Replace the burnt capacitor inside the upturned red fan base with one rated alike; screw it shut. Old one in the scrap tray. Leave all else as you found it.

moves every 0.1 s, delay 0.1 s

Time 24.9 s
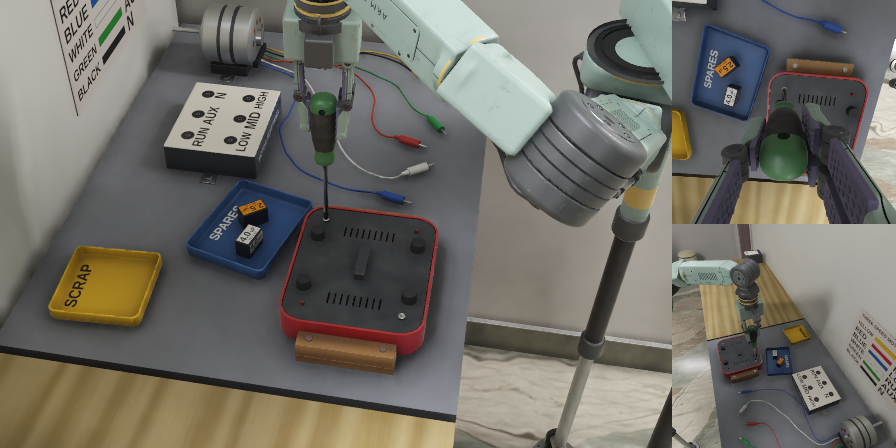C543 R496666474500600501600500500031e553628407

R501502500500444499500e499502499
R501502500500443499500e500499500
R501502500500442499500e501499500
R501502500499444499500e499502500
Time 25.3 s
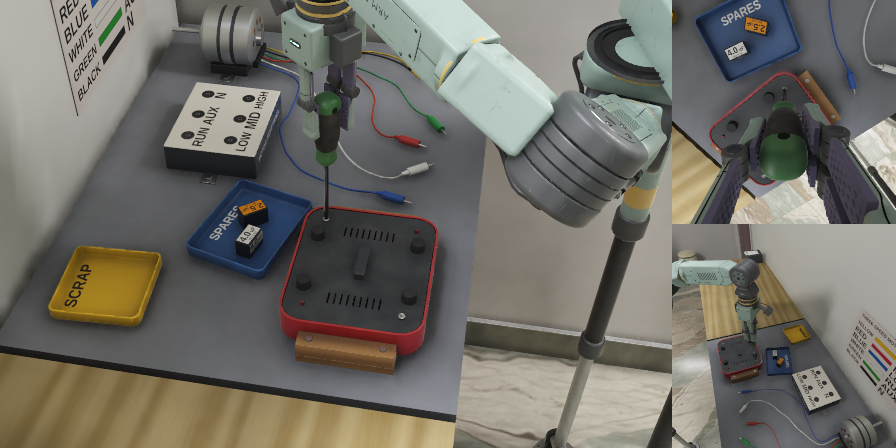C543 R496666474500600501568500574031e553628407

R501502501500444499500e498502500
R501502501500443499500e500500500
R501502501500444499500e500499500
R500502501500444499500e498501500
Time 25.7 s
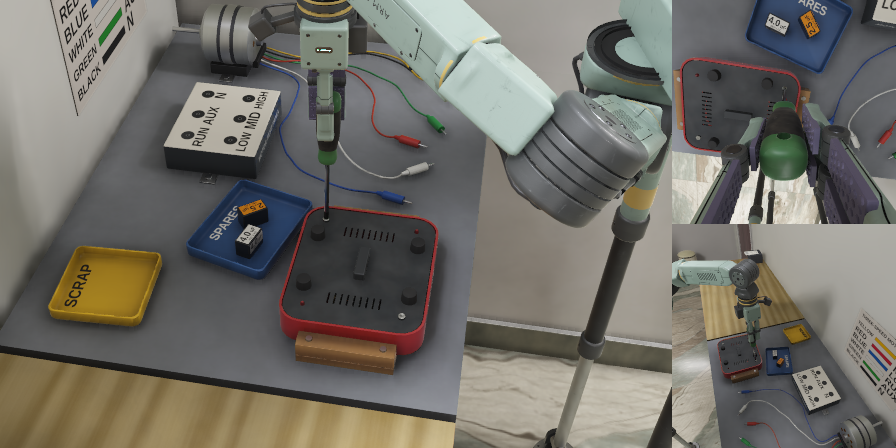C543 R497666474500600500493500600031e553628407

R500502501500443499500e500499501
R500502501500446499500e497504500
R500502501500465500500e496506499
hold
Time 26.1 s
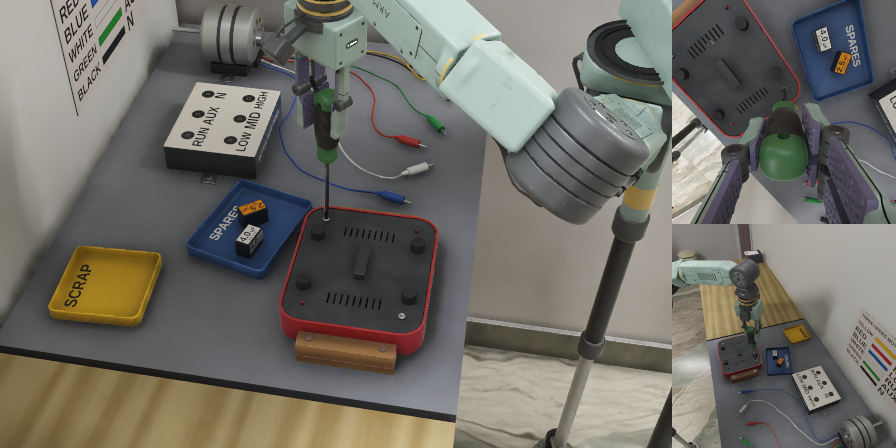C543 R497666475500600500424500565031e553628407

R500502500500497500500
hold
hold
R500500500500502500500
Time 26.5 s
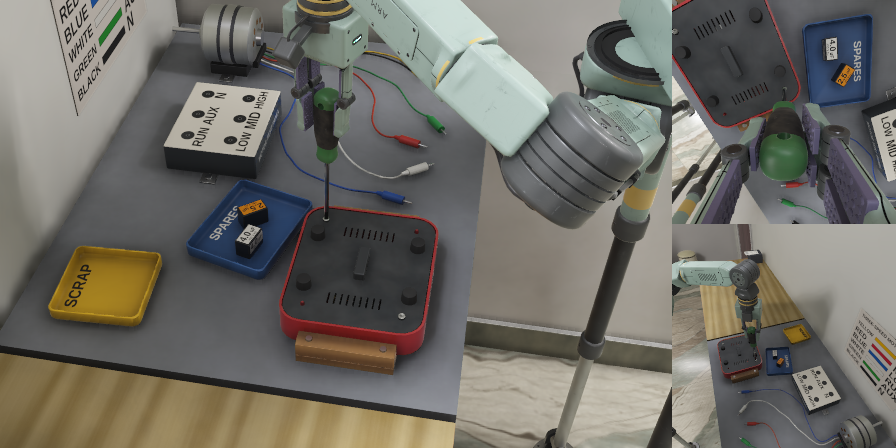C543 R497666475500600500417500556031e552629407

R500498500500508500500
R500498500500526500500
R501499499500544500500
R500500499500554500500e488517497
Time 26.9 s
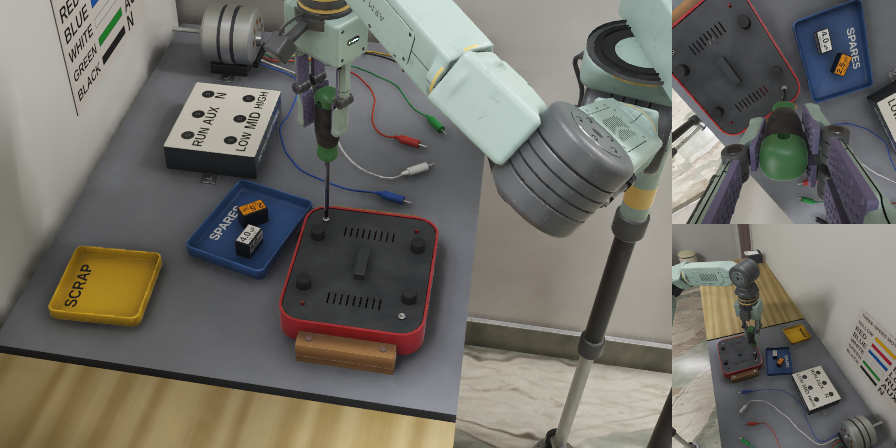C543 R497665475500600500435500576031e550631407

R500500499500555500500e493510499
R500500500500554500500e496505500
R500500499500556500500e500500500
R499500499500556500500e503496500
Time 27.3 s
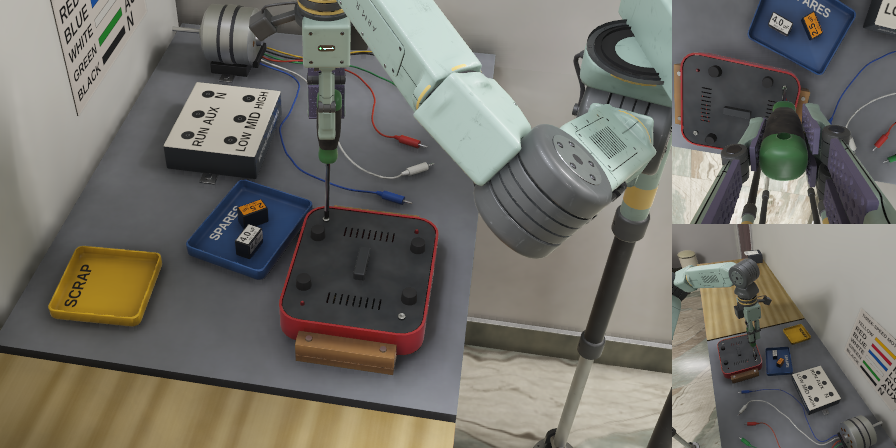C543 R497666474500600500509500600031e546637406

R499500500500554500500e501498500
R499500500500555500500e500500500
R499500500500555500500e499501500
R500500500500554500500e499502500
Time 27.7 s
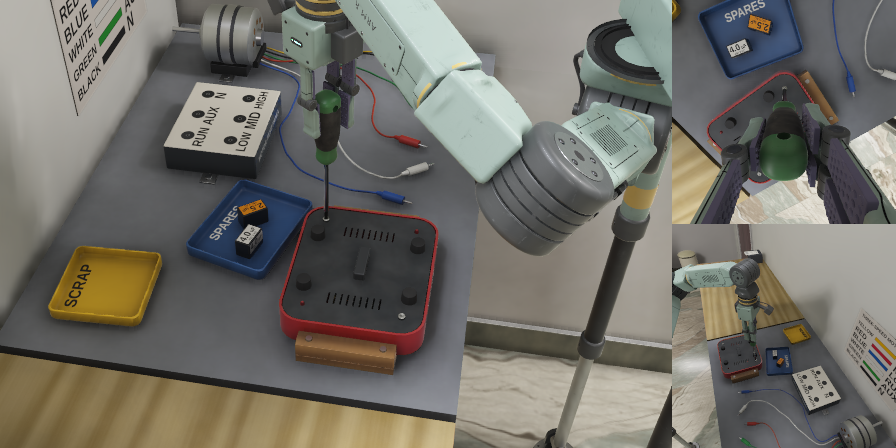C543 R496666474500600500578500563031e547636406

R500500500500555500500e499501500
R499500500500554500500e501497501
R499500500500556500500e498501501
R499500500500556500500e497502501
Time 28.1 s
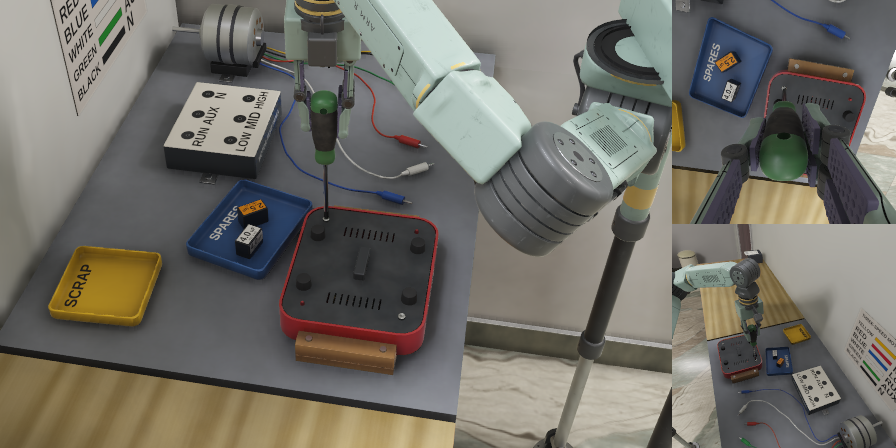C543 R496666474500600500599500488031e547636406

R499500501500555500500e500498501
R500500501500556500500e502495501
R500499501500555500500e499501500
R500500500500556500500e498502500
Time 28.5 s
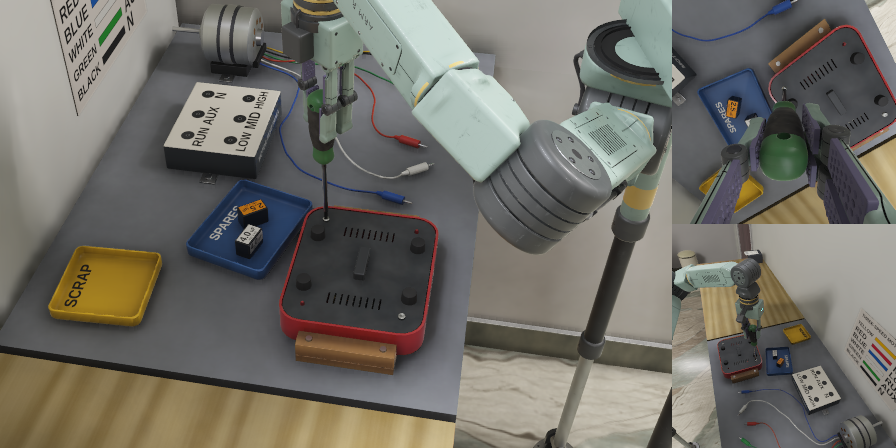C543 R496666475501600500559500420031e546636406

R500500501500555500500e501499500
R501500501500555500500e498502500
R501500501500556500500e499501500
R500500501501555500500e495508499
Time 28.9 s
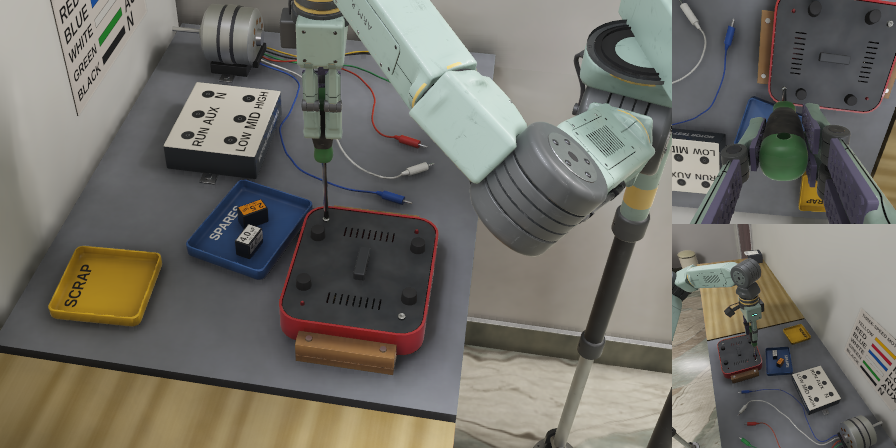C543 R496666475501600500483500401031e546637407

R500500500500551500500
R500502500500532500500
R500504500500510500500
R500503500500479500500
